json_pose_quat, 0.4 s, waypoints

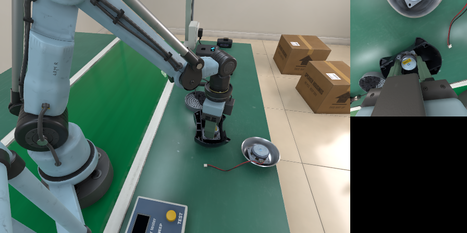R 378 -70 34, 0 0 -100, -83 -56 0, 44. Camera 67 -346 458, 40 61 -68, 83 -55 -1
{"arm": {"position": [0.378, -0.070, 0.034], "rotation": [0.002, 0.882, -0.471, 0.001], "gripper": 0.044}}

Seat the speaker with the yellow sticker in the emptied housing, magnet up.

{"arm": {"position": [0.378, -0.070, 0.032], "rotation": [-0.001, 0.880, -0.476, -0.001], "gripper": 0.054}}
